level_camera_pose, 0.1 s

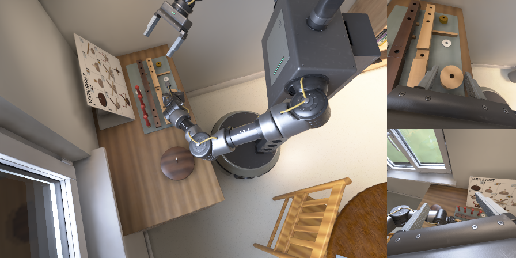R -107 624 566, -60 57 -56, -69 0 73, 110. L -91 1102 654, -11 68 73, 99 0 15, 62. Base. Camera 1142, 2 93 37, 100 -2 0
R473656392440557444431500573110 L477775413489568573599500515062 B500500500

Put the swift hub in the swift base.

L477775413489568573599500515022
